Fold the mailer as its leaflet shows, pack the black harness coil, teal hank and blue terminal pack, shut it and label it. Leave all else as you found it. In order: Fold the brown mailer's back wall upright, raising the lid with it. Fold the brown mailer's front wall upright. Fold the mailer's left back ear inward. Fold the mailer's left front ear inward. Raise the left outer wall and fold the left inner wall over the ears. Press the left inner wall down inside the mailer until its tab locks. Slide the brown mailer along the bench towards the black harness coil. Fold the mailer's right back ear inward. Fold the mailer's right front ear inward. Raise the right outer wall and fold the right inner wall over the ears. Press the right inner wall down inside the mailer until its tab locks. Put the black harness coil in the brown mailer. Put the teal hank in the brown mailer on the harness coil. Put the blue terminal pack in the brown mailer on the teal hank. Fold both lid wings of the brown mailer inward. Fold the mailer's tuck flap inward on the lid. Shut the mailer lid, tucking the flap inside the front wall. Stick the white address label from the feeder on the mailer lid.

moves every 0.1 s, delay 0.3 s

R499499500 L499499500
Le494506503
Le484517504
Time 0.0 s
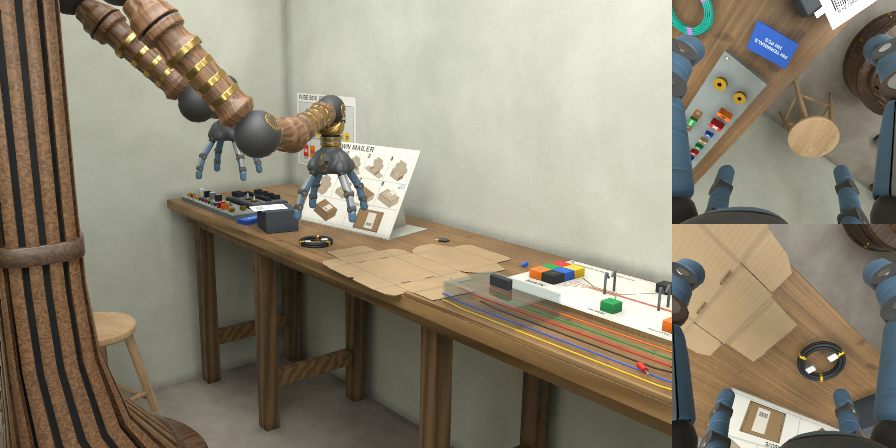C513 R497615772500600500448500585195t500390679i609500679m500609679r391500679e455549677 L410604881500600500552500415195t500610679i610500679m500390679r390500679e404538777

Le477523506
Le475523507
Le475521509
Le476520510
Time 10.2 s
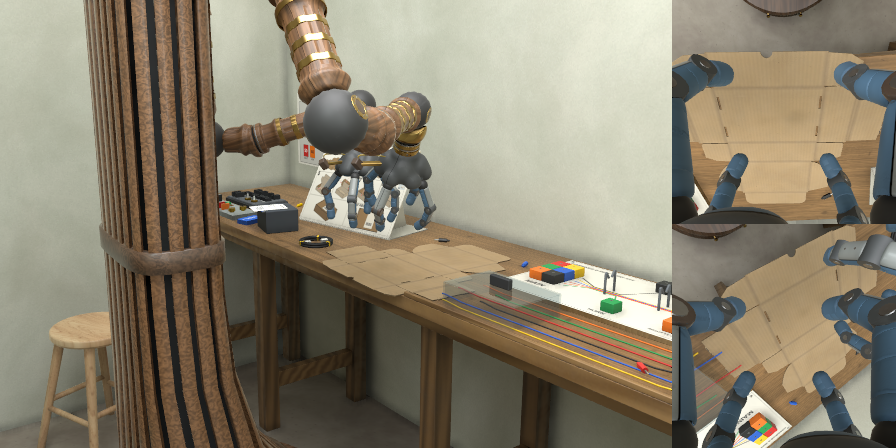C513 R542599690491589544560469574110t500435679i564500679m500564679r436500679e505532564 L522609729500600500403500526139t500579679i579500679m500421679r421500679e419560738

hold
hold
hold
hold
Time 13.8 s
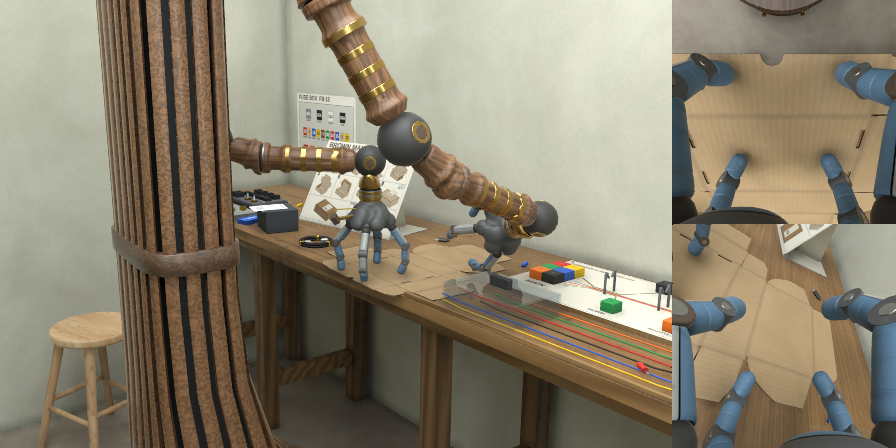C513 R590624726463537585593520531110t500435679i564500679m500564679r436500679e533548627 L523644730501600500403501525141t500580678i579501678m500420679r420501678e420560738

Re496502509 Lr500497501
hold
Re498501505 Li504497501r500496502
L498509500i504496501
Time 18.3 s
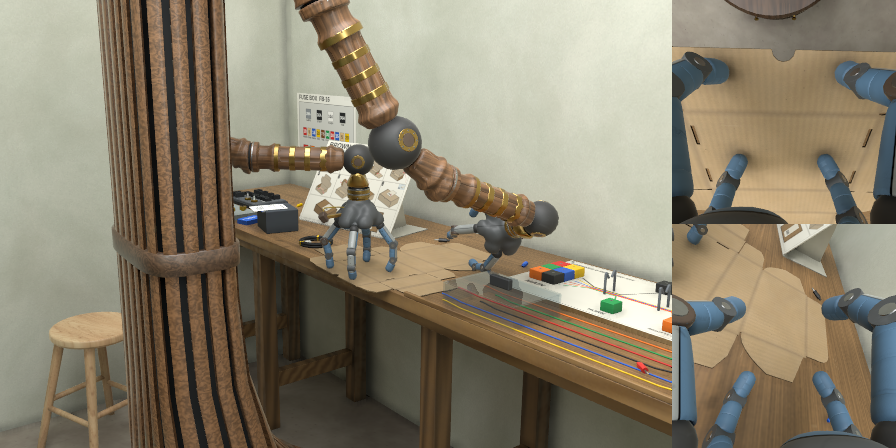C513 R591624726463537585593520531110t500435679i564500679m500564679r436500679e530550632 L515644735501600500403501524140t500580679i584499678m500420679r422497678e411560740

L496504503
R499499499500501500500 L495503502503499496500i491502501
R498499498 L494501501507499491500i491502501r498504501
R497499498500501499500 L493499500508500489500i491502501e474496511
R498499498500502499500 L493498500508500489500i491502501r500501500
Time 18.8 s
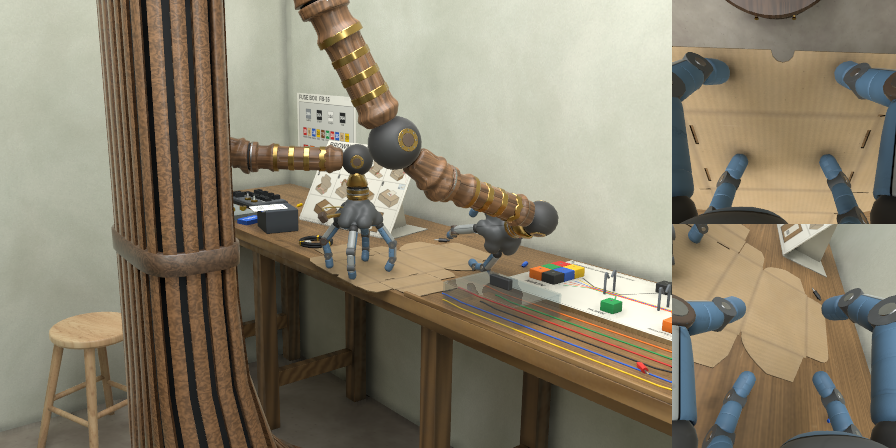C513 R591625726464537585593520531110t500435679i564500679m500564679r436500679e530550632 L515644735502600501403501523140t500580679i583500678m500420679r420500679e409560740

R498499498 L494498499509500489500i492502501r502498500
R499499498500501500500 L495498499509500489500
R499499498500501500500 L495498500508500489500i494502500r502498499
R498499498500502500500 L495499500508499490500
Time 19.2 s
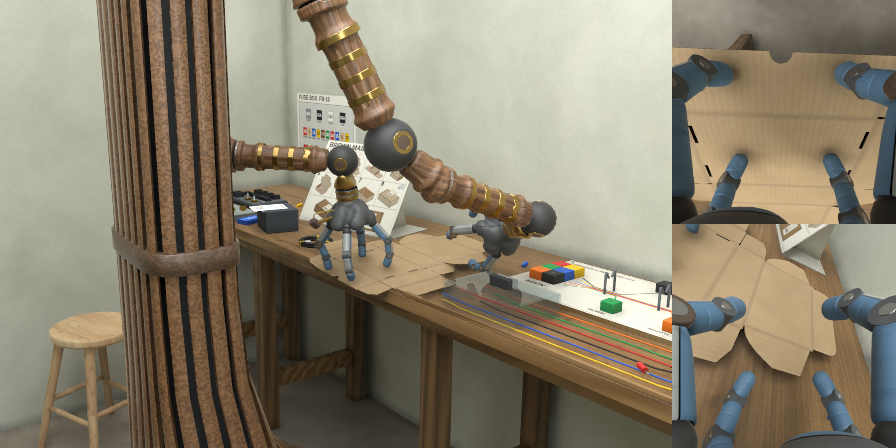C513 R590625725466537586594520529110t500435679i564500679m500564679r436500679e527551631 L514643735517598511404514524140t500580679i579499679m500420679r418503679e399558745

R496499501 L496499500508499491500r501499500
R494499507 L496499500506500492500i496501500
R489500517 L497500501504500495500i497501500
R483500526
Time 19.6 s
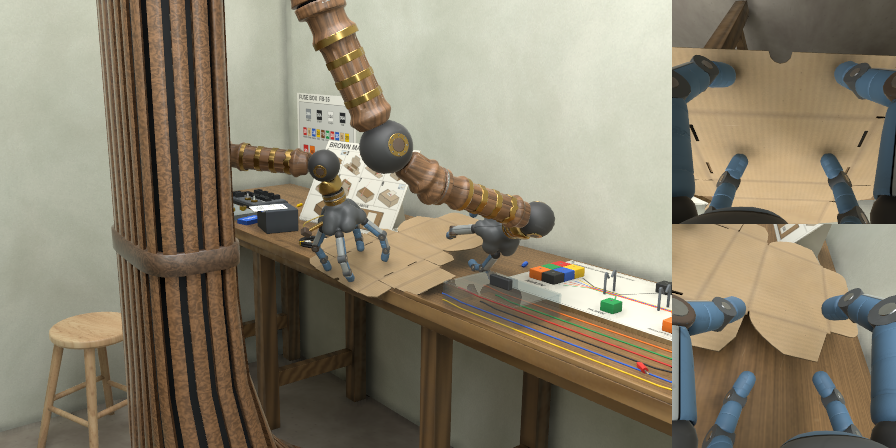C513 R590624724468537587594520527110t500435679i564500679m500564679r436500679e525552631 L512641734532592521407526526140t500580679i577501679m500420679r420501679e391556747

R480499531 L499501502i499500501
R481499531500501500500 Li500500501
R480500530 L500501502500500501500i500499501
R482499529 L501502502499500503500i501499500
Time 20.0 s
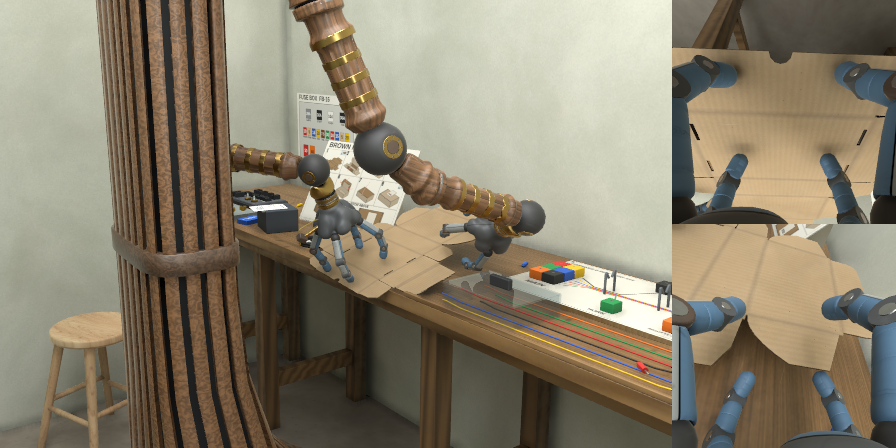C513 R585624733467537587594520527110t500435679i564500679m500564679r436500679e521553634 L512641734536590524408529527140t500580679i576501679m500420679r420500679e390556748

R488499519 L502503503497499506500
R493500509 L503504504494499509500i502499500
L504504504493500511500
L504504504493500511500
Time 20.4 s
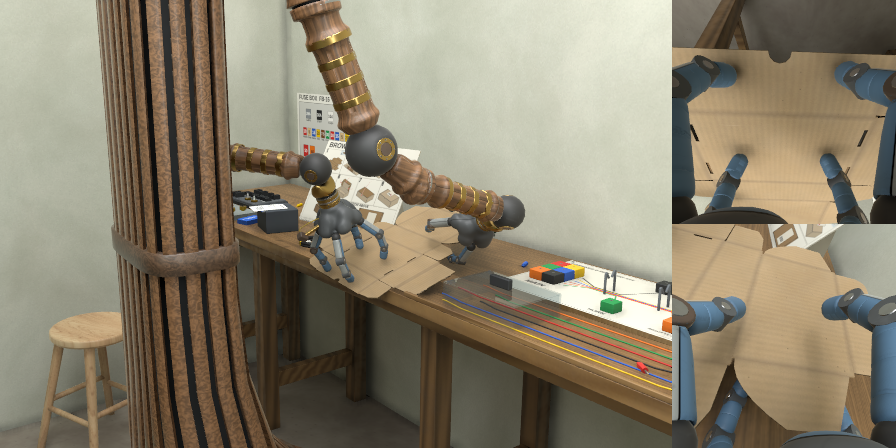C513 R577624747468537587594520526111t500435679i564500679m500565679r436500679e518554637 L512642735531593520407525526140t500580679i578501679m500420679r420500679e392556747

L504505503493499511500i501499501
L503505503493499511500
L503506503493500511500i502498501r500498500
Rm501498500 L502507503493500510500
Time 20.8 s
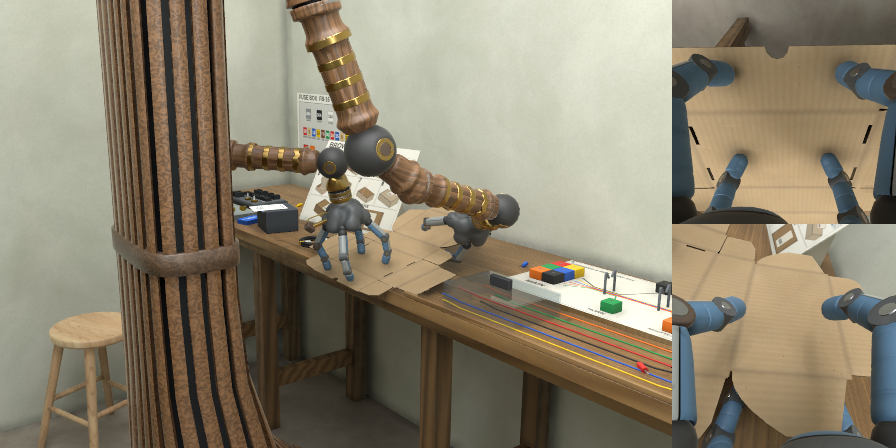C513 R577625748468537587594520526111t500435679i564500679m500566679r436500679e518554638 L513643735517598511404514524140t500580679i579501679m500420679r420501679e401559743

L501506502495499507500
R499498500 Li502498500
Rm501499499 Lr499497501
Rr504499499 Li502497500m499499501
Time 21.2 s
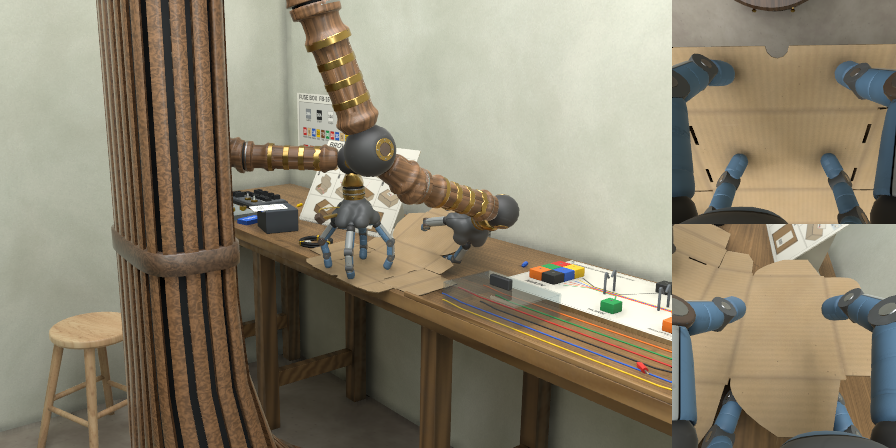C513 R577625748468537587594520526111t500435679i564500679m499565679r433500679e518554638 L515644736501600500403501523140t500580679i579501679m501421678r421501678e411560740

R500499501m502499499r505499499 Lt500497500i499498500m499504501r503498501
R500503505498503503500 Lt500491500i493499500m499510500r509499500
R501506509497506507500r506499499 L499503500t500488500i488500500m499512500r512499500
R500508511496506509500 L499498500t500490500m500512500r512499500
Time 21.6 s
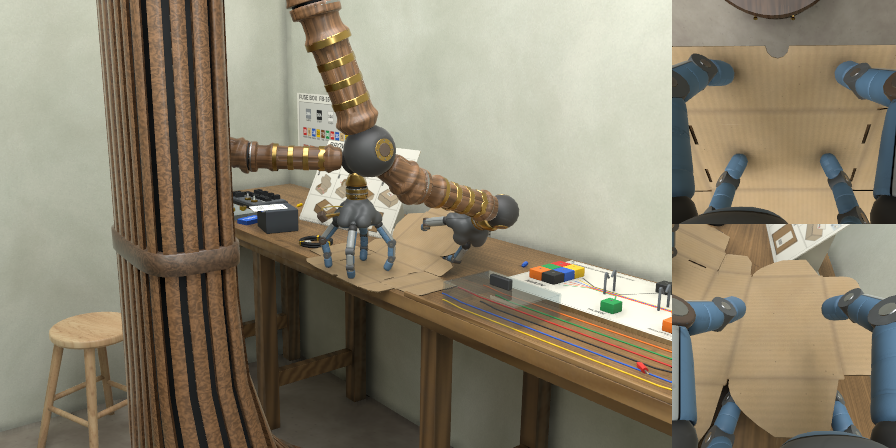C513 R576625748468537587594520526110t500435679i564500679m500564678r432500679e518554638 L514644736501600500403501523140t500580679i579500679m501420679r421500679e411560740

R500508512496507509500m500500501 L498491501t500489500i488500500m500512500r512500500
R500507512496507508500r503499500 L498481502499500500500t500496500i489500500m500505500r511500500
R499507511496507508500r500500501 L496473505498500499500t500495500i495500500m500505500r505500500
R499504507497505505500r498500501 L493475514494500496500t500497500i495500500m500505500r504500500
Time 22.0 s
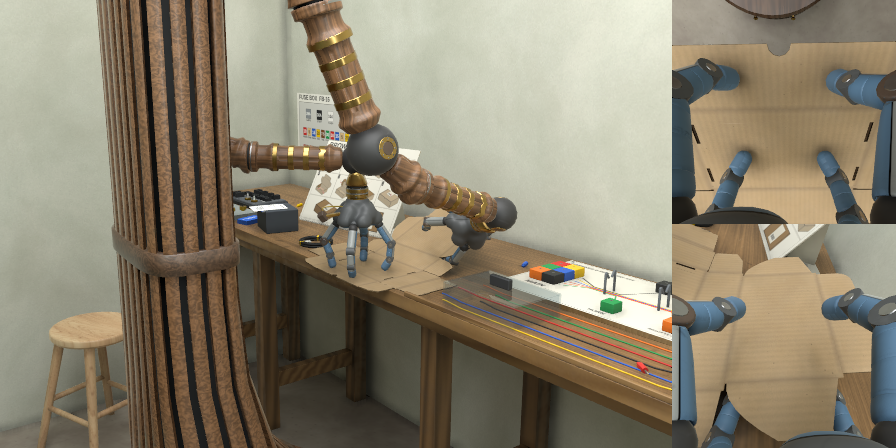C513 R578628752471538588593533516110t500435679i564500679m501564678r437500678e520554640 L515642736500600500403500523113t500566679i568500679m500433679r433500679e411560740

R499502503499502502500r497500501 L490482525490500494500t500494499i494500499m500507499r506500499
Rm499500500 L487488536486500492500t500498500i498500500m500501500r502500500e476496507
L484492543484500490500t500496500i495500500m500505500r504500500
L483494546482500488500t500501501i501500501m500499501r499500501
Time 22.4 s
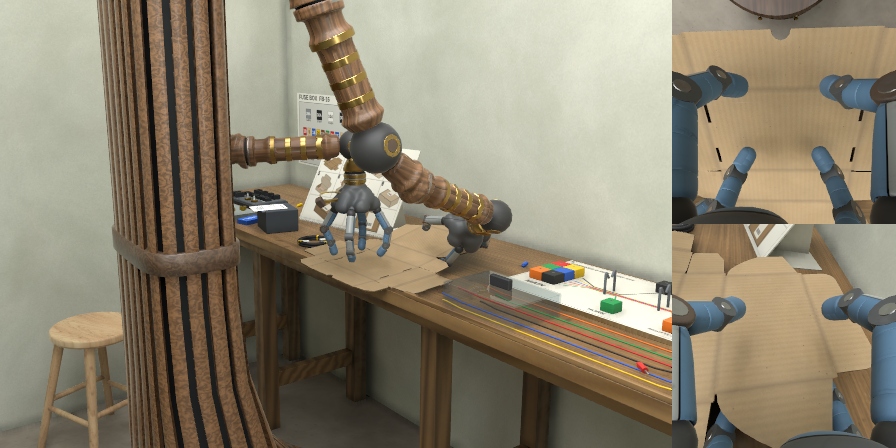C513 R578631756474539588591541509110t500435679i564500679m501564679r436500679e521553642 L513632742506599491403508523100t500560679i560500679m500440678r440500678e404559742

L483494546482499488500t500502500i501500500
L483494546482499488500t500502500
L484495544483500488500m500499500
L485497540484500490500
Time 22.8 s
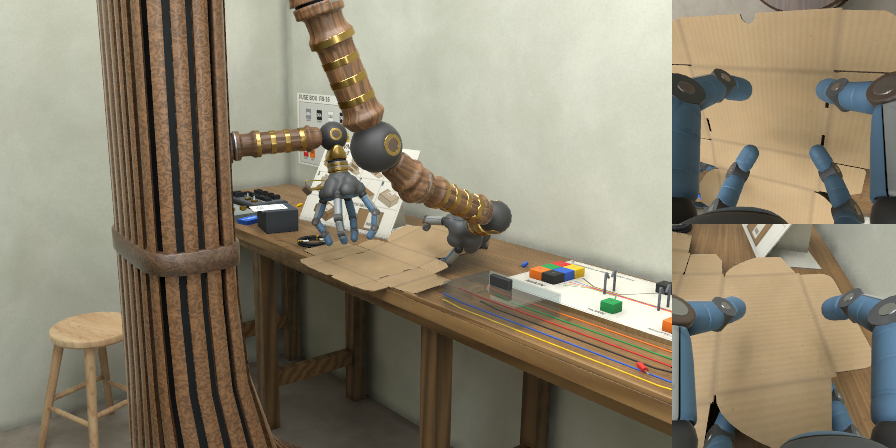C513 R578631756474539588591541509110t500435679i564500679m500564679r435500679e521553642 L507629759519593469405526519097t500558679i558500679m500442679r442500679e396558743

L487499536486500491500
Rr500501499 L489503529489500493500
L492506521492500495500
L495509512495500497500
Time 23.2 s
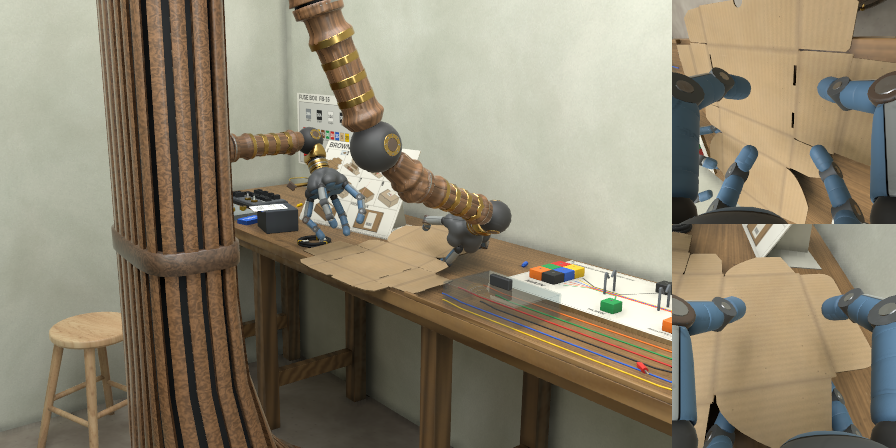C513 R578631756474539588591541508110t500435679i564500679m500564679r435500679e521553642 L502627777534577446411545509100t500560679i559500679m500440679r441500679e406559743

L496512506497500499500
Rr500499501 L498515502
Rm501501500 L500516500
R499499499 L499517499
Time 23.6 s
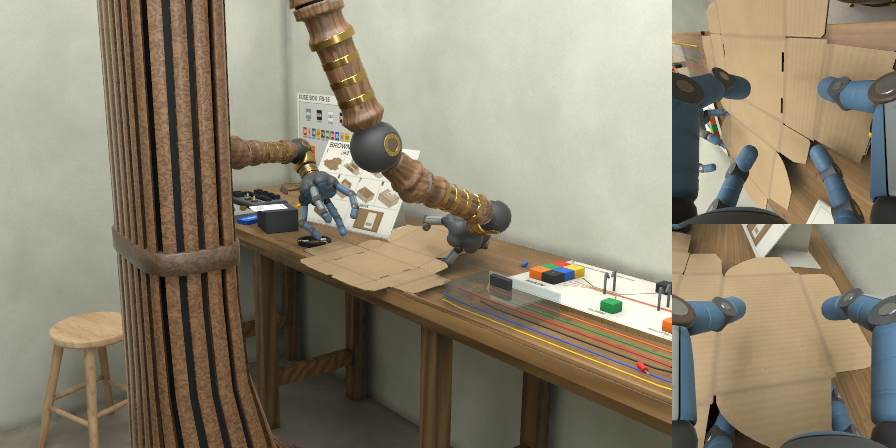C513 R578631756474539588591541508110t500435679i564500679m500564679r435501678e521553642 L499631786540566437415553502100t500560679i559500679m500440679r441500679e418560744

L499515499501500500500
L499509499
Rm500499500 Lt500504501
Lt500506502r497503501
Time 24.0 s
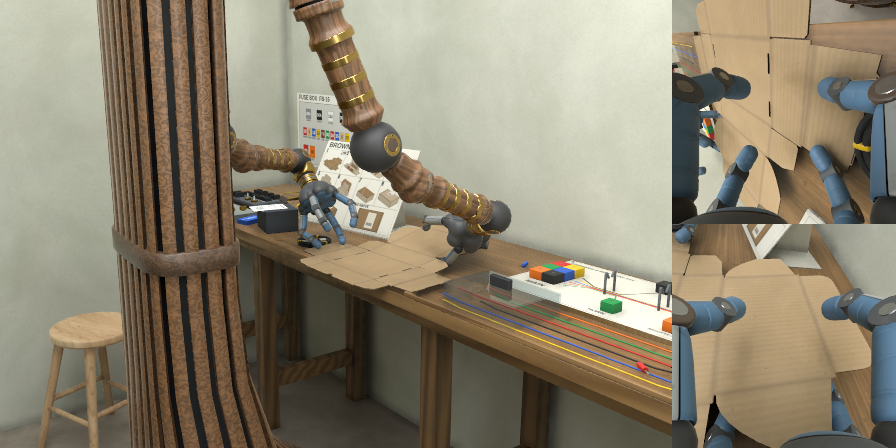C513 R578631756474539588591541509111t500435679i564500679m500565679r435500679e521553642 L498637786540566436415553502096t500556678i559500679m500440679r442499679e422560744

Lt500508502
Lt500509502r496504501
Lt500510502r496505501
Lt500510502
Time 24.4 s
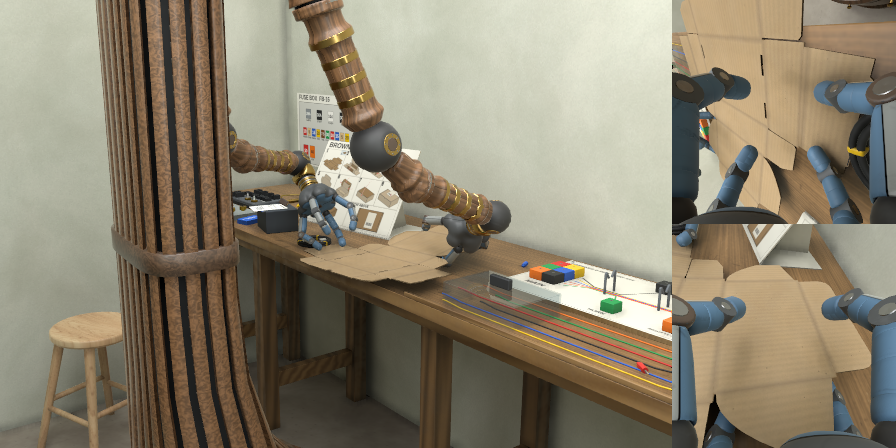C513 R578631756474539588591541509111t500435679i564500679m500565679r435500679e521553642 L498638786539567437415552502095t500555678i559500679m500440679r442497679e422560744

Lt500511502r495506501
R500498500 Lt500512502
Lt500512502r494506501
Rm501499499 Lt500513503
Lr493506501
R494495496502496495500 Lt500514503
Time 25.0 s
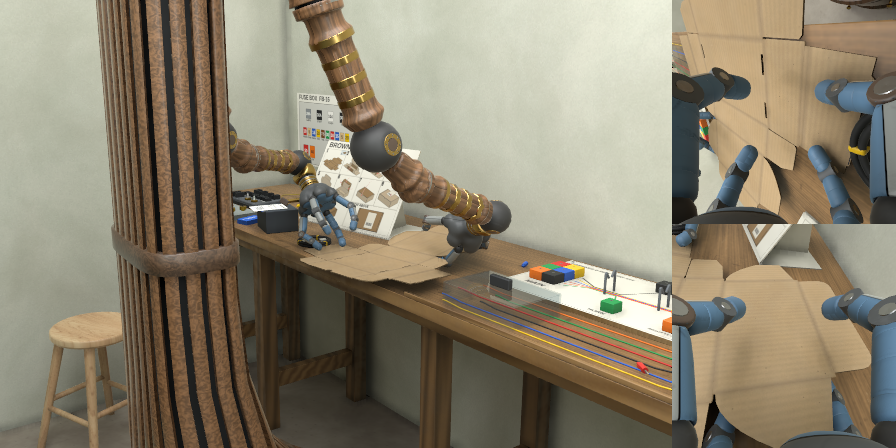C513 R578631756474539588591541509111t500435679i564500679m499565679r435500679e521553642 L499637786539567437414552502097t500556678i559500679m500440679r442499679e422560744

R485487489506488488500m501499500 Lt500514502
R479482484508484483500 Lt500515502r492506501
R479482483509483480500
R478484483509483479500 Lt500515502
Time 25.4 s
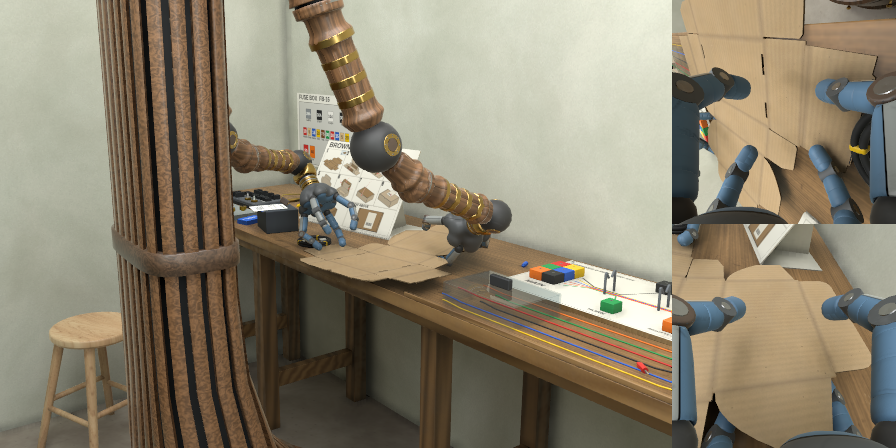C513 R575628754470538588593533518111t500435679i564500679m500565678r435500679e519554640 L499637786539567437414552503097t500557678i559500679m500440679r442500679e422560744

R478485483509484479500 Lt500515502r491505501
R479487483509485479500m500496500 Lt500516502
R479488483509485479500m500495500
R478490482510485479500m500494500 Lr490504501
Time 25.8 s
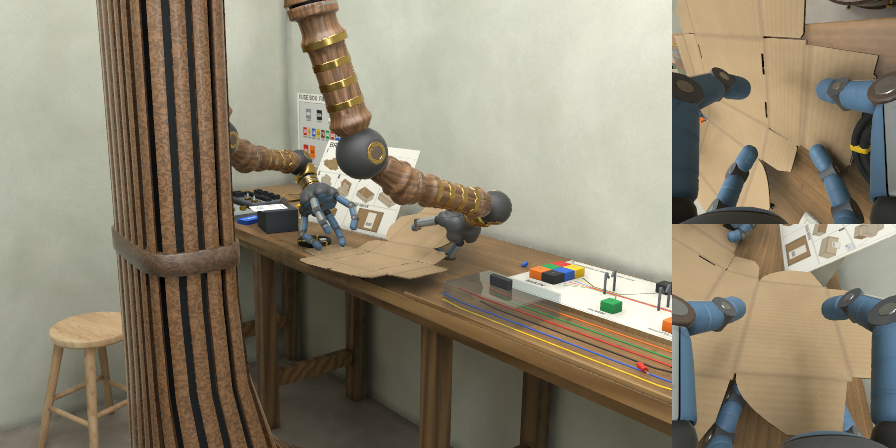C513 R568621747462538584592502540113t500435679i564500679m500567679r435500679e510557637 L499637786538567437414552503098t500558678i559500679m500440679r442501679e422560744

R478494482511485479500 Lt500517502
R478498482511485479500m501494500 Lr489504501
R479501481512486479500m502494500
R479503481512486479500
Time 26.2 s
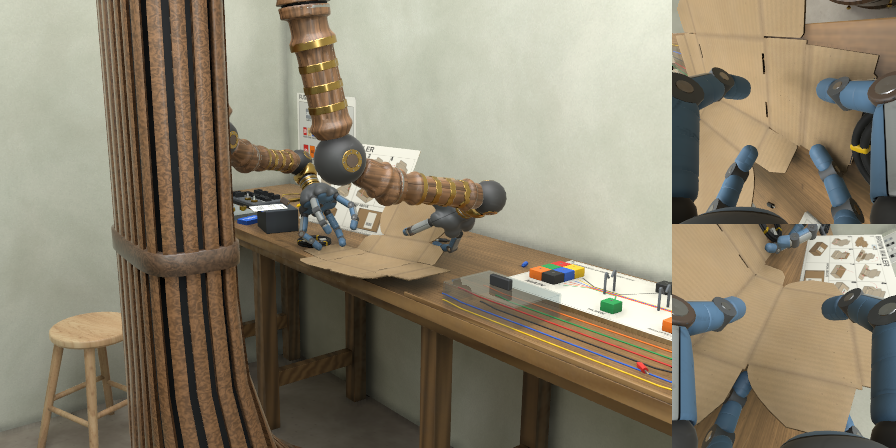C513 R559617739458540581576467556112t500435679i564500679m499566679r435500679e498559636 L499637786539567437415552503098t500558678i559500679m500440679r442501679e422560744

R478504481512486479500
R483503486509489484500m503497500 Lr488503501
R492501494504495493500m503498500
Rm503499500
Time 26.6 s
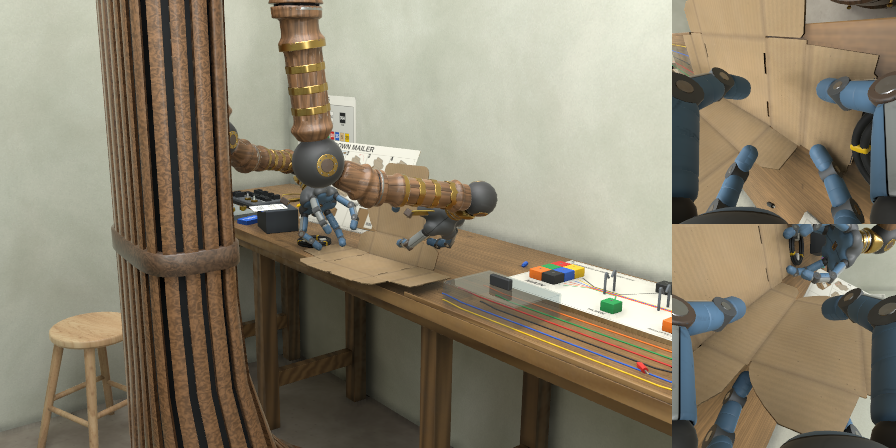C513 R549617729454541579542432560108t500435679i564500679m499563679r435500679e487560637 L499637786539567437415552503098t500558678i559500679m500440679r442501679e422560744

R499500500500499500500m502500500
Rm502501500 Lr487503501
Rm502502500
hold
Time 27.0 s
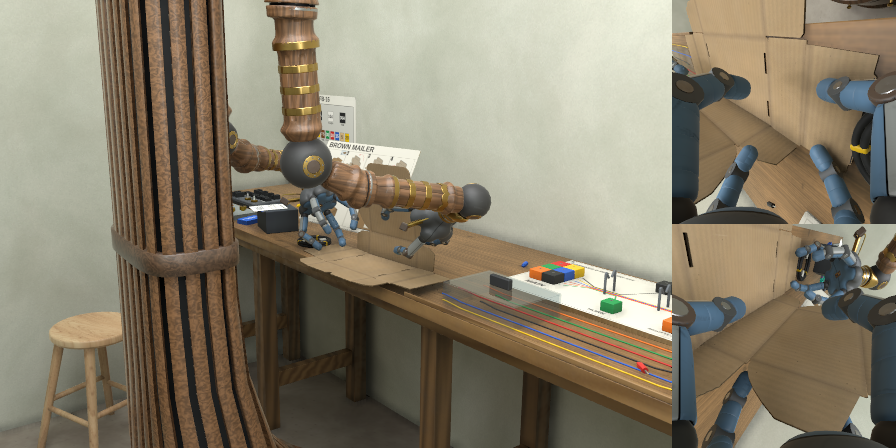C513 R547618727454541579535427559107t500435679i564500679m500562679r435500679e485560638 L499637786539567437415552503098t500558678i559500679m500440679r442501679e422560744

Rm502501500
R498500501m502501500
Lr486502501
hold
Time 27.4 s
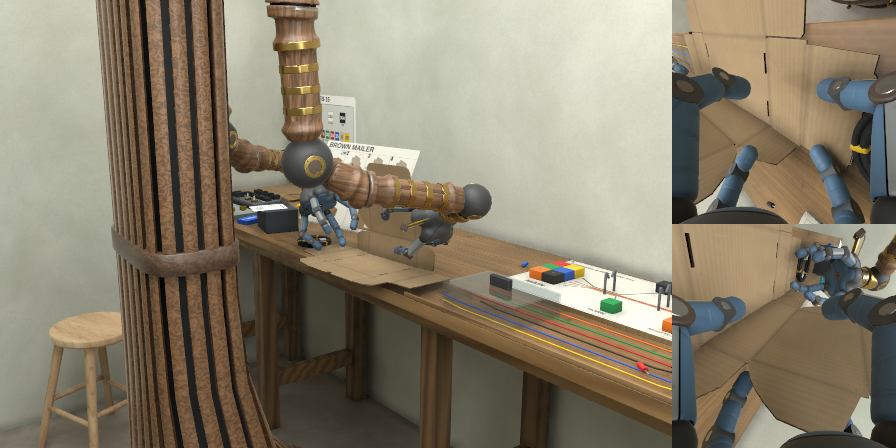C513 R547618727453541578535427559110t500435679i564500679m500564679r435500679e486560638 L499637786539567437415552503098t500558678i559500679m500440679r441501679e422560744

R499500500m501500500
hold
R499501499501499499500 Lr486502501
R498505495503492493500
R497510490506485487500
R497512488507483485500
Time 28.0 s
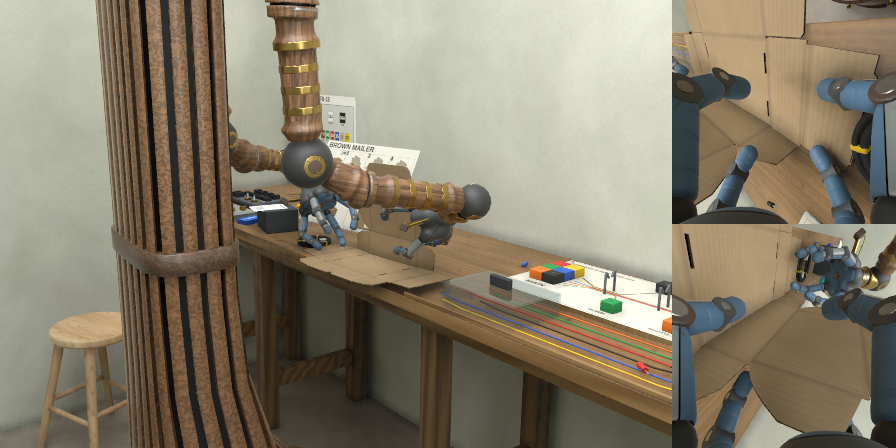C513 R546618727453541578535427559111t500435679i564500679m500565679r435500679e486560638 L499637786539567437415552503098t500558678i559500679m500440679r441500679e422560744

R496512487507482485500 Lr486502501
R497512488507482484500
R497512489506482484500
R499510491504482484500m501497500
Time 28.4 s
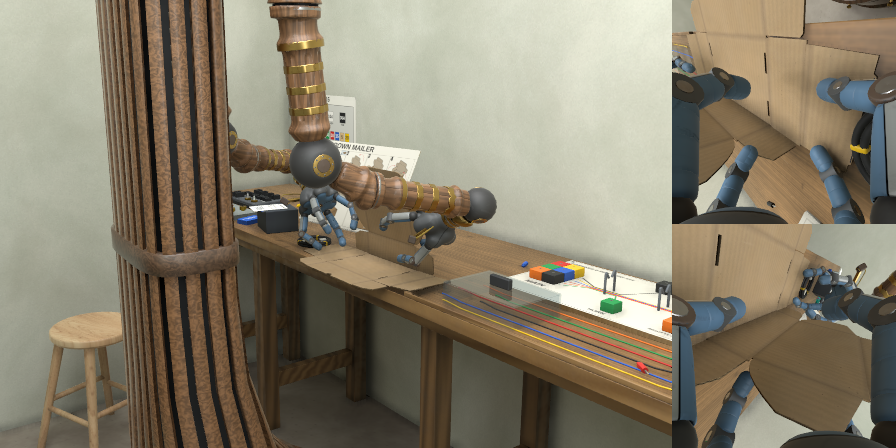C513 R545623722444544570504417555112t500435679i564500679m500566679r435500679e492560636 L499637786539567437415552503098t500558678i559500679m500440679r441500679e422560744

R501509493501483483500
R502508496500484482500m501496499
R502506498499484481500
R502506498498484481500
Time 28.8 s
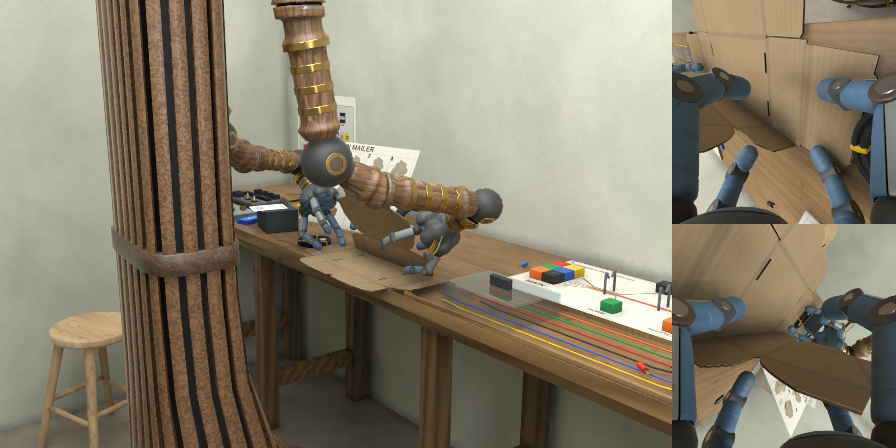C513 R544628718439553559473416547112t500435679i564500679m500566679r435500679e497559636 L499637786539567437415552503098t500558678i559500679m500440679r440500679e422560744

R502506499498484481500
R501505499496485481500
R501505498495486480500
R499504499494488480500
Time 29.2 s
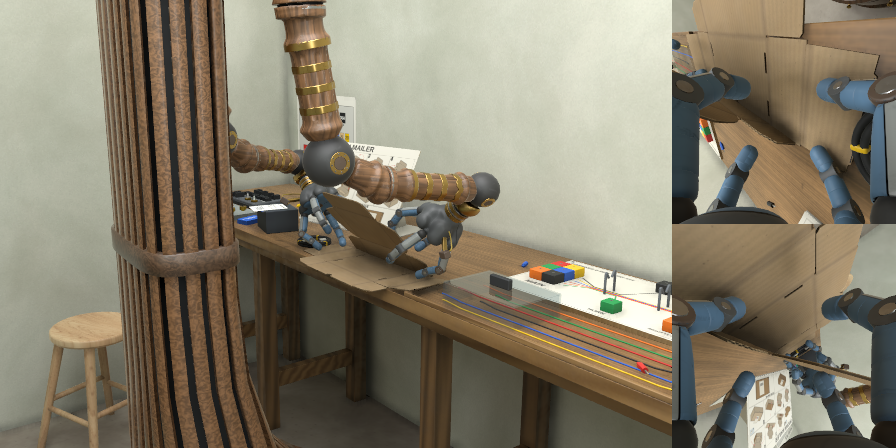C513 R546632716444571543440429537110t500435679i564500679m500564678r435500679e496559637 L499637786539567437415552503098t500558678i559500679m500440679r440500679e422560744

R498503499493490480500 Lr486503502
R498503499494492483500m501497501 Li501498500
R499503499495494488500m502495501e483501505
R499503499497497493500
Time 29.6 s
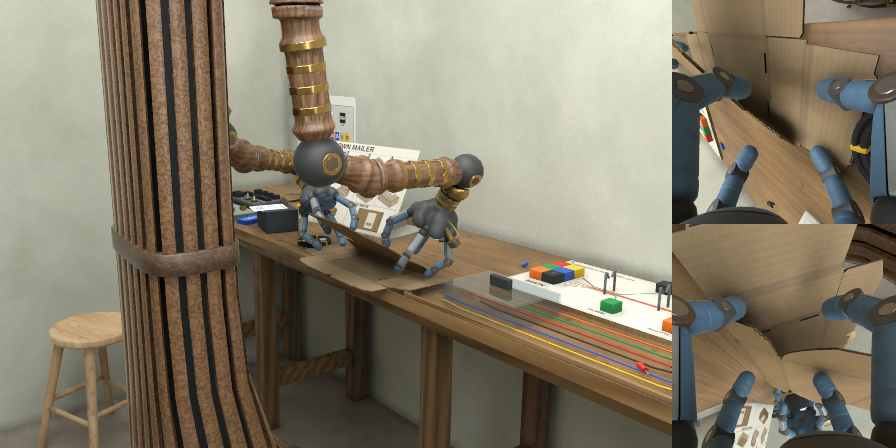C513 R547634715460588526416453527112t500435679i564500679m499566678r435500679e488560639 L499637786539567437415552503098t500558678i559502679m500440679r440500679e422560744

R500502499499500498500m503493501 Li501497501
R500501500503505509500m504492500 Li502496501
R500500501507510518500m504492500
R501498501507513522500
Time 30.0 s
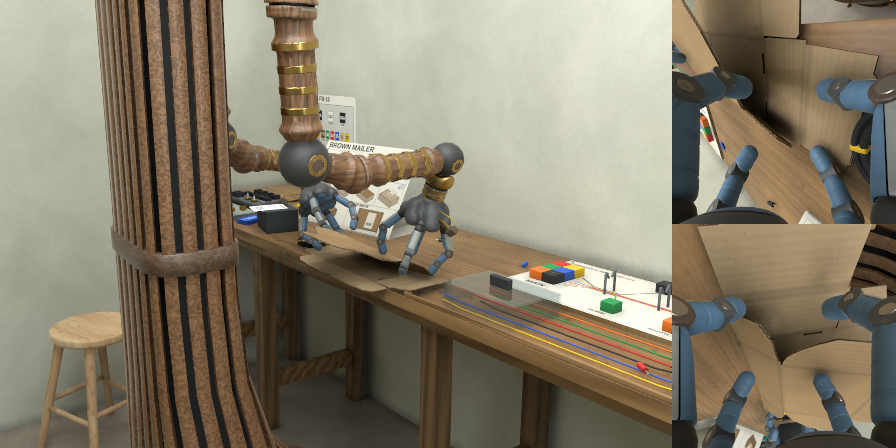C513 R547635714471594519409467523114t500435679i564500679m498568679r435500679e484560640 L499637786539567437415553503098t500558678i559502679m500440679r440500679e422560744

R499495502507515523500 Li505495501
R498493502505517522500
R497491502503518521500m499502500 Li506497501
R497491503501519521500m498504500 Lt500517501i506498500
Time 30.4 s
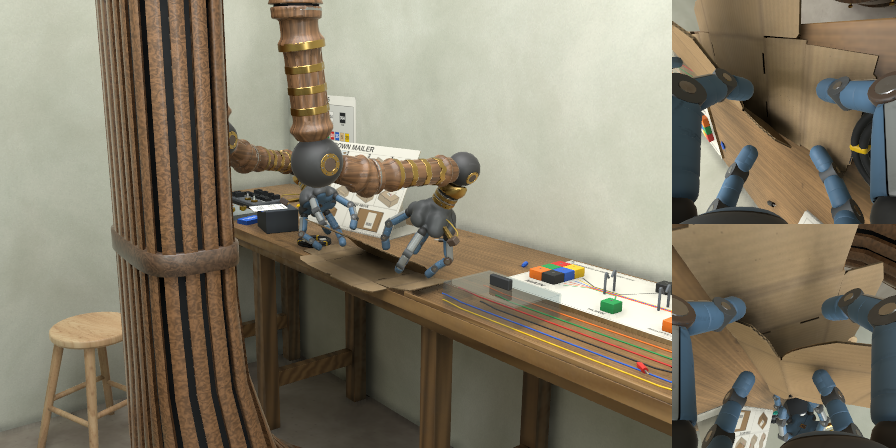C513 R546633716449579535428439533106t500435679i564500679m502561679r435500679e495560637 L499637786539567437415553502098t500558678i557500679m500440679r440500679e422560744

R497491503501519521500 Li507499500
R497491501501518520500
R499490497500516518500 Lt500516502i507500501
R504489488500512513500 Li499502500
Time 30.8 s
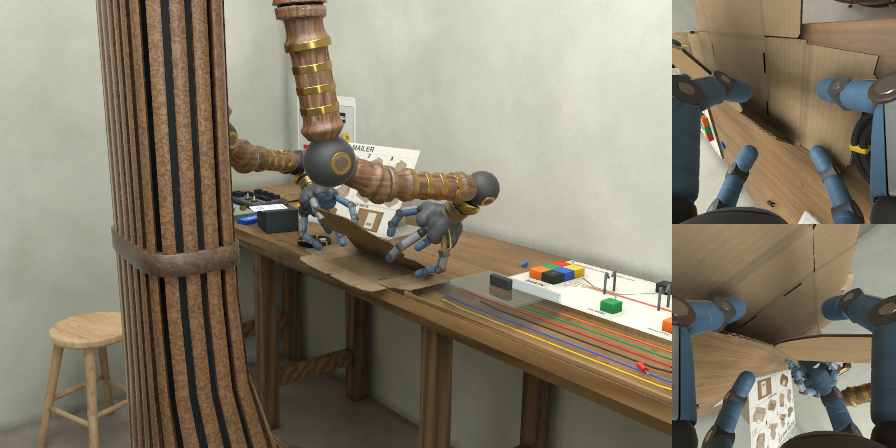C513 R545630717440562551458421545108t500435679i564500679m501563679r435500679e497559636 L499637786540566437415553502099t500558678i557498678m500440679r440500679e422560744

R509488478501507508500 Lt500505501i496502499m500504499r499501500
R514486470501503504500 Lt500498500i490502498m500509498r507500498
R517486465m500501500 Lt500496500i490501498m500509498r509500498
R518486463m500501500 Li494500500m500504500r506502500
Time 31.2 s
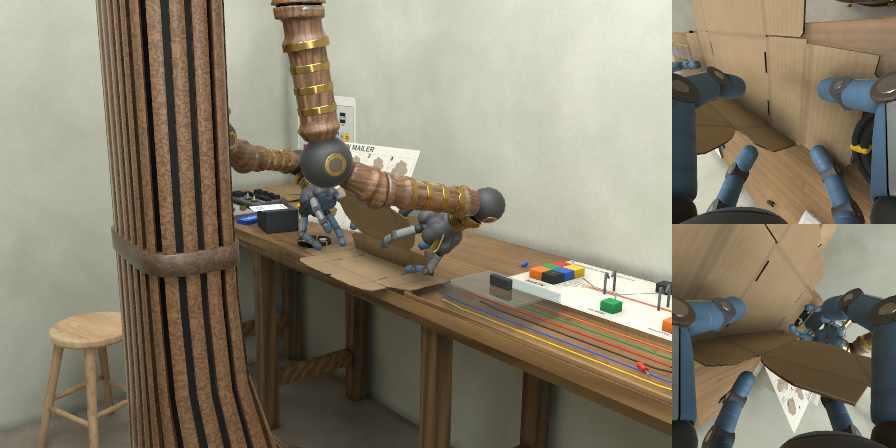C513 R546624714440547565488415551110t500435679i564500679m500564679r435500679e495560635 L499637786539567437415552502099t500559678i563499679m500440679r440500679e421560744

R516486465m500501500 Lt500502502i499500501m500499501r500501501
R509491478 Lt500505502i502500501m500496501r497501501
R503497492 Li503500501r495501501
Rm500500499 Lt500506502m500496501
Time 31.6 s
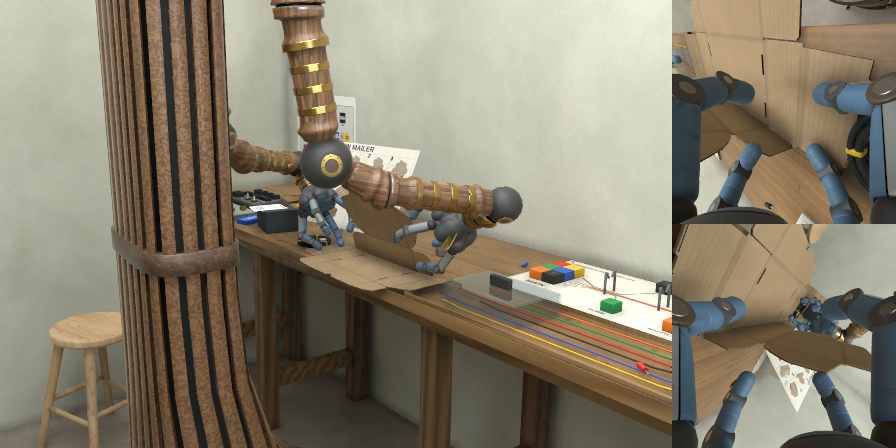C513 R554617697441545567491414550111t500435679i564500679m500565679r435500679e496560633 L498638786539567437414552502085t500552677i553500678m500448678r448499678e422560744

Li503500501r495500501
Li502500500r495500501
R499500500 Li502500500m500498500r495500501
R497499502498500500500t500503500i497500500m500498501r503500500 L500501498t500500501i495500499m500507499r503500500
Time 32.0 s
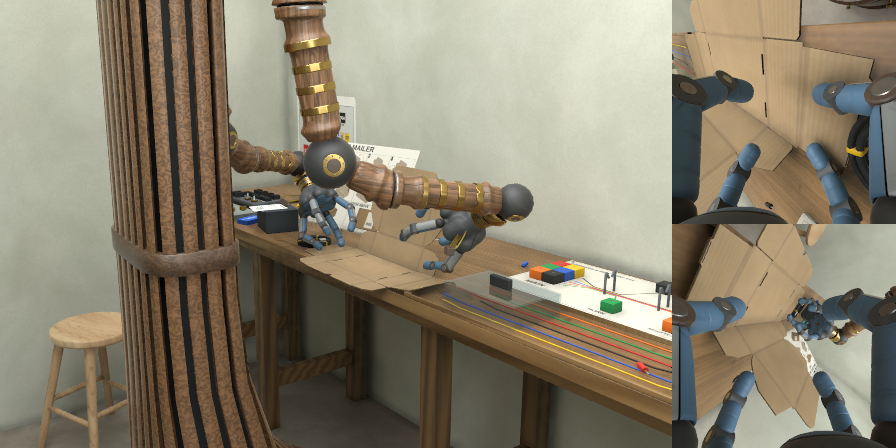C513 R555617695440545566491414550111t500435679i564500679m500565679r435500679e497559632 L498638786539567437415552503089t500552677i556500679m500444679r447500678e422560744

R485492512489502500500t500509500i491500500m500492501r509500500 L500492497501500499500t500493499i484500497m500518496r514501497
R473483523479505499500t500512500i488500500m500488501r512500500 L499481496502499499500t500485496i473500492m500529491r526501492
R470483524478506498500t500513500i487500500m500488500r513500500 L494480493504498498500t500478493i468500488m500533487r532500488
R476489520484506498500t500513500i487500500m500487500r513500500 L489488485507497497500t500481494i475500490m500526490r526500490
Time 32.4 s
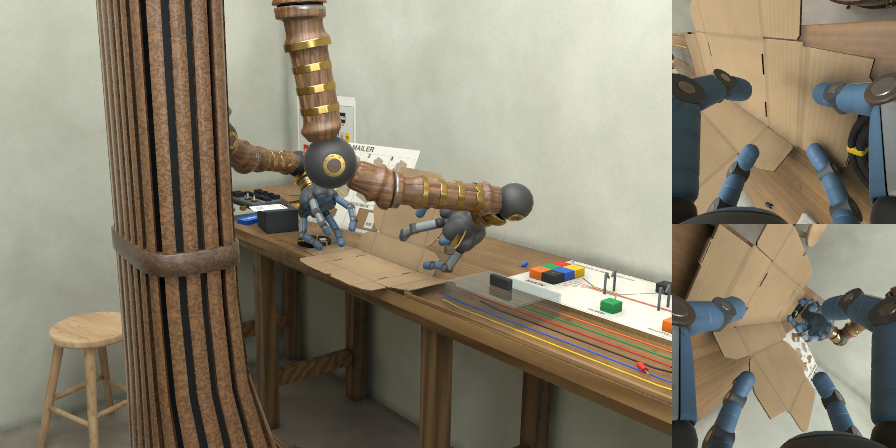C513 R554616696440547565491416554108t500437679i563500679m500564679r437500679e494560634 L499638786539567437415552503087t500552678i555500678m500446679r448499678e420560744

R483495516488505499500t500513500i487500500m500487500r513500500 L489494479509496497500t500508505i512500507m500487508r488500508
R485496515488505499500t500502499i497500499m500497499r503500499 L491495477509496496500t500509507i514500511m500484511r485500511
R487499515488506499500t500509497i487500496m500487496r513500496 L491496476510495496500t500502506i511500509m500488509r488500509
R489505515490506498500t500503500i496500500m500495500r504500500 L489498474512494496500t500492502
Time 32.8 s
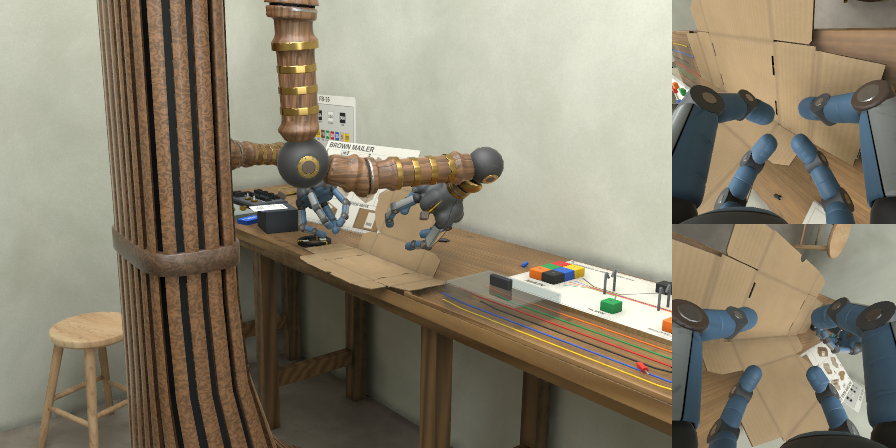C513 R544611706447566553496435576076t500453679i547500679m500549679r452500679e480560639 L496631782542572445415553505029t500529671i522500668m500481667r481500667e398558742

R494506510495504498500t500506499i491500498m500491498r509500498 L492498481508496497500t500495501i496500501m500503501r503500501
Rt500498501i503500501m500502501r498500501 Lt500496498i494500498m500505498r505500498
R500500499t500499501i502500501m500501501 L500500499t500489495i482500493m500517493r517500493
Lt500499500i498500500m500501500r501500500
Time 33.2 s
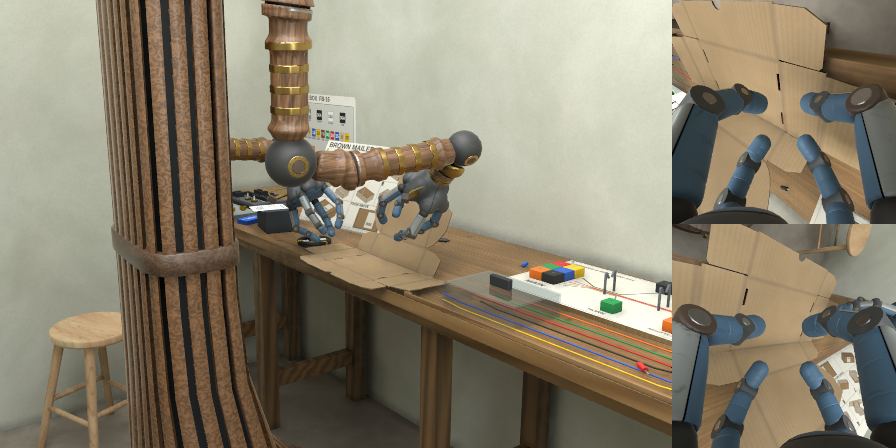C513 R539612713452575545501449586058t500461678i538500678m500539678r462500678e476560641 L492630772549578460418556508049t500534679i536500679m500465679r465500679e378552736

Rm500501501 Lt500503502
Lr492500504
L498499498
R496504506496504499500 L494499486507497499500e482492485
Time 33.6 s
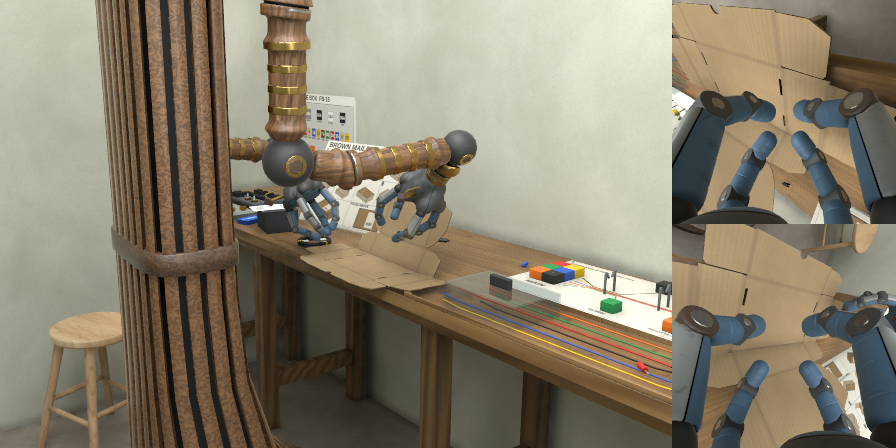C513 R539613713453576546502449586060t500460679i540500679m500540679r460500678e475560641 L492630772550577461418557508040t500530678i529500678m500471677r471500677e378552736

R492511514491509497500 L488499470514494497500m500499501e460480470
R489520520489511495500 L482499459518493495500e449470460
R490528523489513493500 L479500454521492494500i501500500
R492533525490514492500 L480502453521493492500
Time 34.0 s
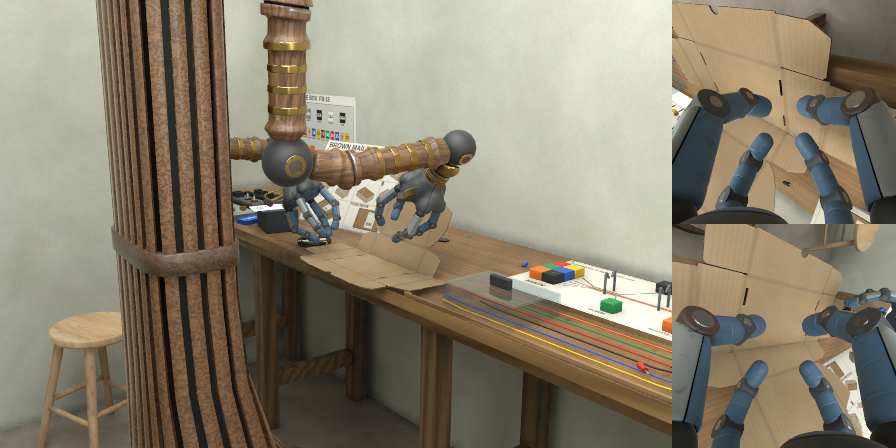C513 R538615716457579543507455589060t500460679i540500679m500540679r460500678e473560642 L489631767553580471419557510045t500532679i531500679m500468678r468500679e369548730

R494533523492512493500 L484505454519496488500
R495530519494509495500 L487509459515500486500
R497522512497506497500 L491511470510503487500
R497515507 L495512481506506489500
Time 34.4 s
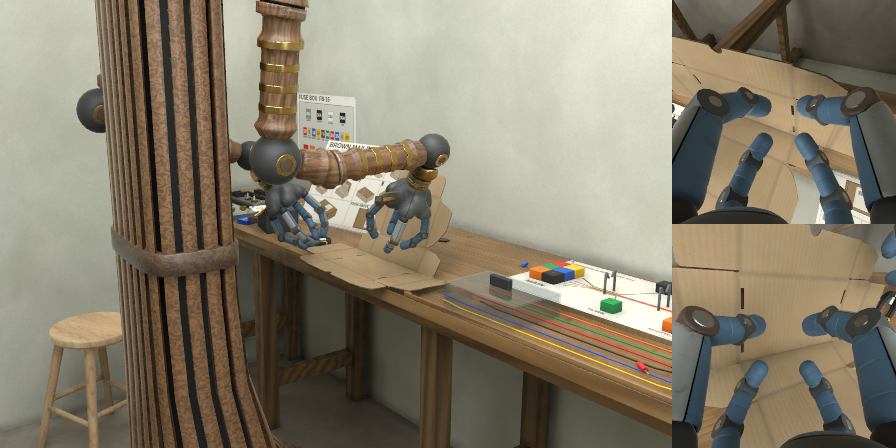C513 R534627726471588538519467592060t500460679i540500679m500540679r460500678e468559643 L482631750562578497424562519045t500532679i532500679m500467679r468500679e350533710

R497512505500501498500 L496513486504507490500
R497511504 L497513489503507490500
R498508503 L498511491501507491500
R499506501 L500509493500507493500
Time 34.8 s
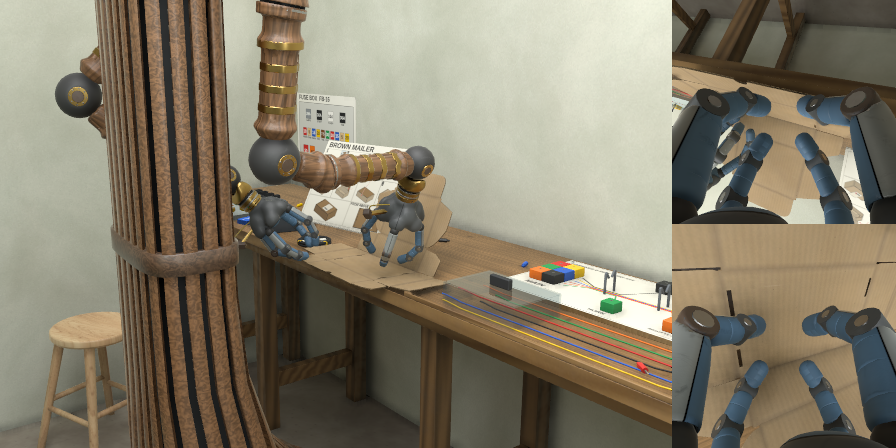C513 R534636730476590536524470592060t500460679i540500679m500540679r460500678e468559643 L479636739576565504437571533045t500532679i532500679m500467679r468500679e343529722

R499506501 L501509495501507494500
R499506501 L501509495501507493500
R499506500 L501509494500506493500e516506541
R498506501 L501509494500506493500e517507531
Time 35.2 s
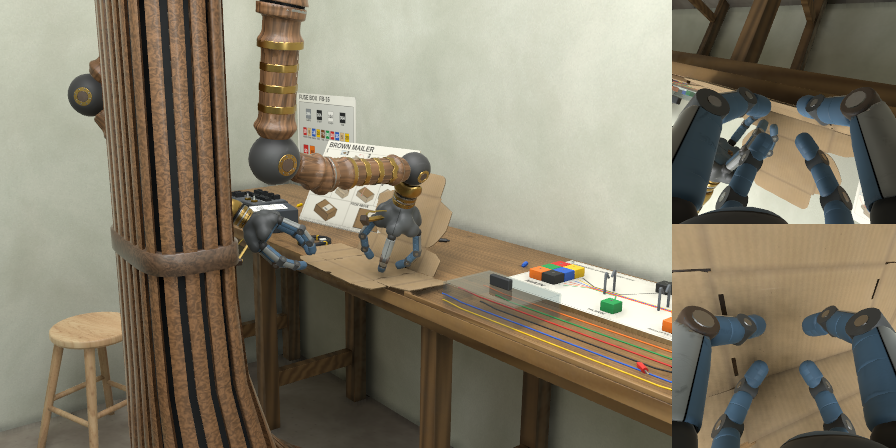C513 R533640732477591535524470592060t500460679i540500679m500540679r460500678e469559642 L479641735584554495452578540045t500532679i532500679m500467679r468500679e345531748

R498506501t500498501 L505513493502508491500e526513529
R498506501r500500501 L512518493504508488500e537519525
Rt500496502 L517513497504504492500
L520505503503499498500
